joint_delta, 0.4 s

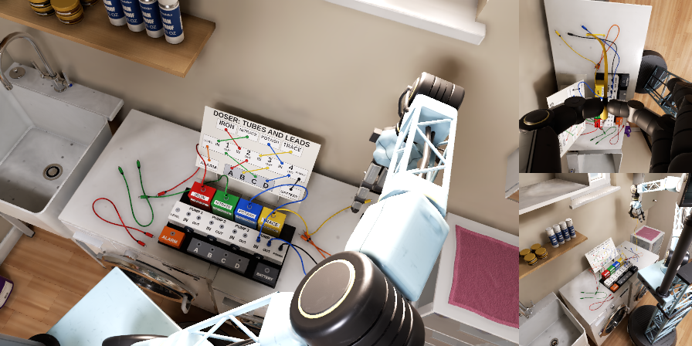R joints 48 38 58 87 149 -78 -6, 727 -120 562, -9 2 -100, -94 -34 7, 4, tips 0 -15 159, 30 95 176, 0 12 161, -30 101 174. Torso joints 764. Base. Camera 169 -161 1401, 39 28 -88, 64 -76 5

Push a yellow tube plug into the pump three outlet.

R500500500500500500500496t500516489i500501500m500475483r500506495 B500500500
